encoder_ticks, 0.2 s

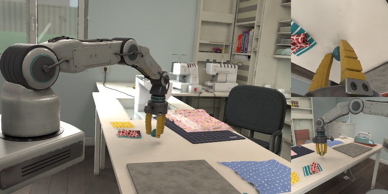R joints 5 77 44 59 -20, 639 -47 43, 0 0 -100, 26 -96 0, 38. Torso joints 505. Camera -347 -562 412, 85 50 -18, 51 -86 6
2102,2921,2553,2717,1821,38,505

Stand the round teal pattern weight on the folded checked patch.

2067,2902,2564,2723,1822,30,505
